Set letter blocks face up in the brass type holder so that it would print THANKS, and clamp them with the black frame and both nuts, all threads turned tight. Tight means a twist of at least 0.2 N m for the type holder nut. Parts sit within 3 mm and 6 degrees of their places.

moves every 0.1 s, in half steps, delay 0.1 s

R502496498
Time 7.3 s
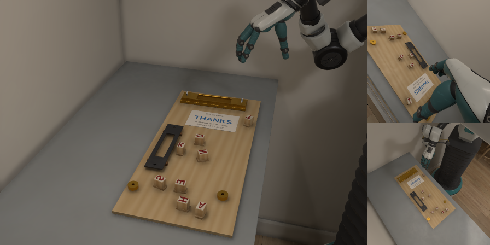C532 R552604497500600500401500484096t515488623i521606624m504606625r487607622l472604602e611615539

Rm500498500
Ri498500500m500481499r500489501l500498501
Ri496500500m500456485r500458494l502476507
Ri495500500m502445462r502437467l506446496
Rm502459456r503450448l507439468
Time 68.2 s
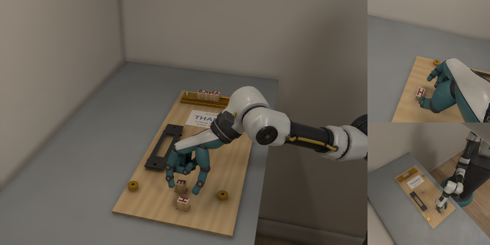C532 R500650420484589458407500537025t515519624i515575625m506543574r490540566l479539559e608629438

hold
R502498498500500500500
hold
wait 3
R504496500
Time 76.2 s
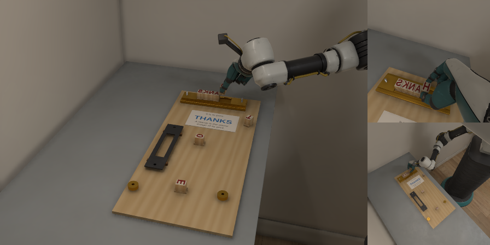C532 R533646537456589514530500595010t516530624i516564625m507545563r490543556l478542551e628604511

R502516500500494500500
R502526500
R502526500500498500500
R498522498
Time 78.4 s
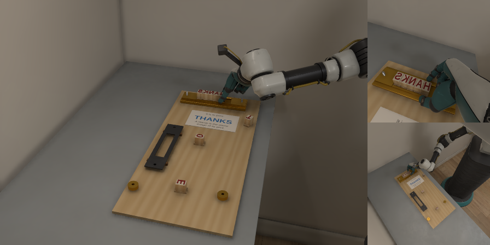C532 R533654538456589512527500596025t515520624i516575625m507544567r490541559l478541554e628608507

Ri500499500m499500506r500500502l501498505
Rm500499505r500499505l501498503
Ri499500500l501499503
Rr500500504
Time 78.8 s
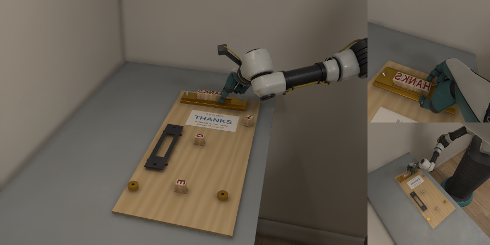C532 R533654538456589513527500596024t515519624i516574625m506543574r490540564l479539558e628608507

R500492498l500500501
R500484498r500500501l500500501
R492470496500494500500
R476456492500480502500
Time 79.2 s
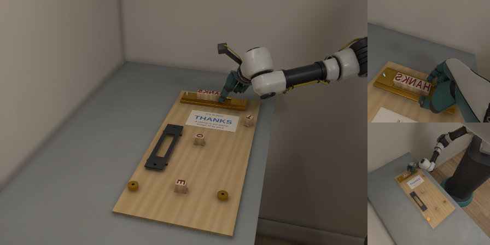C532 R532652537456589512526500597024t515519624i515574625m507543574r490540566l478539560e628606508

R454452486498460502500
R432458478496436504500
R424468473494422506500
R430478472494416506500
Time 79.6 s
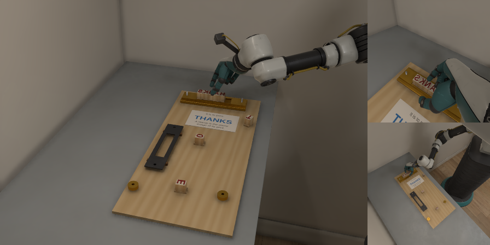C532 R520645533453588492488502599024t515519624i515574625m507543574r490540566l478539560e628598516

R444484472496418504500
R458488474496422504500
R470492476496428502500
R482494480498436502500
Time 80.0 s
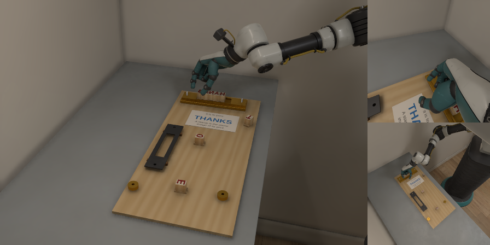C532 R511643527463587466439505579024t515519624i515574625m507543574r490540566l478539560e626589522

R490496480498442502500
R496496480498446502500
R502498480498446502500
R510498480500446500500
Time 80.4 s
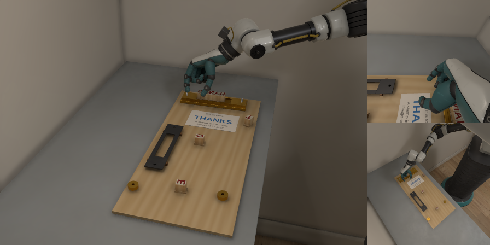C532 R510643524476586454416505554024t515519624i515574625m507543574r490540566l478539560e623586523

R514498478500444500500
R520500476500440502500
R528502472500436502500
R540502468500430502500
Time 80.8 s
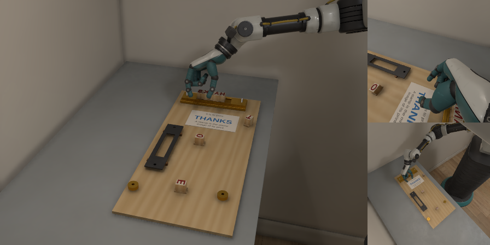C532 R514644520495586448402504517024t515519624i515574625m507543574r490540566l478539560e618583522

R556504466500422502500
R572508463500416504500
R586510461500414504500
R594512463500416504500
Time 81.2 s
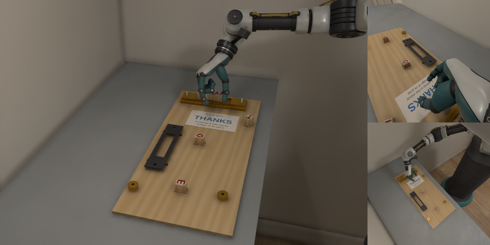C532 R528646512523586454409502458025t515519624i515574625m507543574r490540566l478539560e611585518

R600514467500422502500
R592514471500436502500
R572516479500454502500
R544512488500472500500
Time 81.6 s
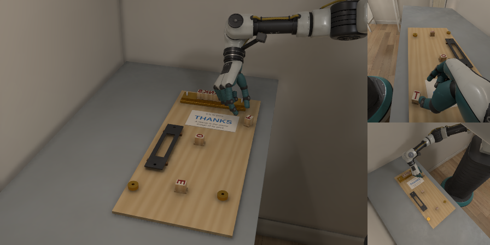C532 R546649507538587468437499423025t515519624i515574625m507543574r490540566l478539560e613586519

R522506494
hold
hold
hold
hold
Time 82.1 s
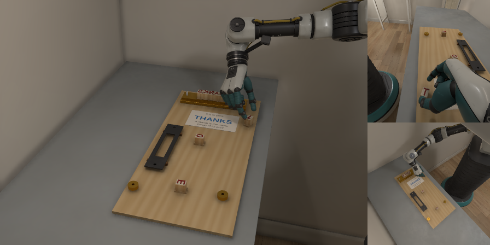C532 R548651507540586470441500419025t515519624i515574625m507543574r490540566l478539560e614587518

hold
R504496496
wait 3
R502514500
R500530500
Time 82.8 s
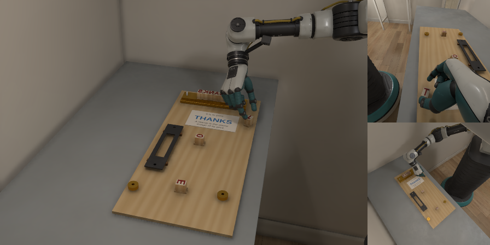C532 R549651507540586470441500419025t515519624i515574625m507543574r490540566l479539560e614588518

R500532498500498500500
R500520496
R502508496
hold
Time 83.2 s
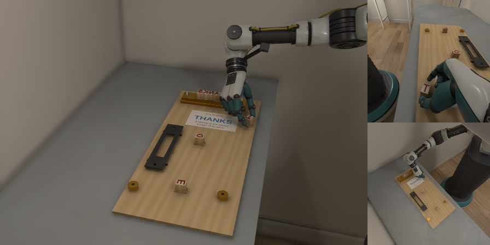C532 R548657507541586470442500419025t515519624i515574625m507543574r490540566l478539560e611591514

hold
Rt500505500i500494500
R502496500t500511500i501488500
Rt500511500
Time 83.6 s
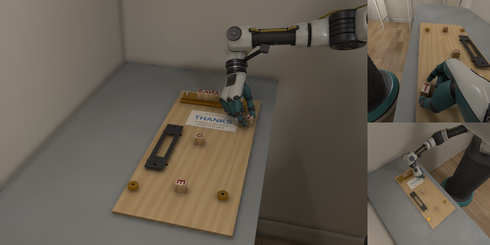C532 R549657507541586471442500419017t515524624i515569626m507543574r490540566l478539560e611591514

Rt500505501i500494500
Rt500498500
R500494496502502500500t500503499i500494498r500500499l500500499
R492490496502508500500t500509497i501490497m500500497r500500497l501500497
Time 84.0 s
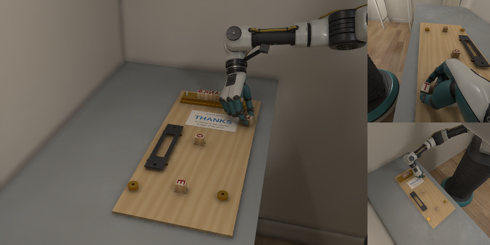C532 R548657507541587471441500419012t515527624i515564626m507543574r490540566l478539560e611591514

R480484494504518500500t501513496i502488496
R456480492506534498500m500500497r500500497l501501497
R436476490508552496500t501512497i502488497m500500497r500500497l501500497
R424476489510566494500m500500497r500500497l500500498
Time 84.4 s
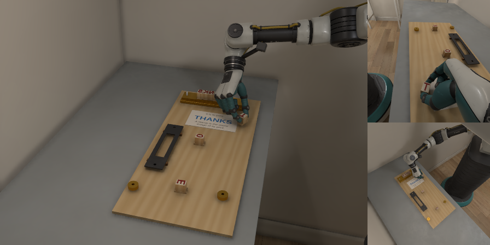C532 R540654506535587466425504434009t515529624i516563625m507543570r490540562l479540556e612590516

R424478491510574492500m500500497r500500497l500500498
R428478495508578494500
R438480502506580494500m500500497r500501497l500501498
R452482508504578494500
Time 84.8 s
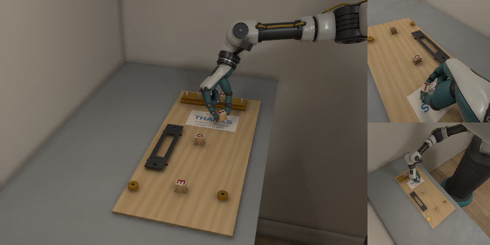C532 R525650505519588456403511480009t515528624i516562625m507544567r490540559l479540553e617588519

R462484512502576496500m500500497l500501498
R472486514502574498500m500501498r499501498
R480486516502570498500
R490488518500568500500
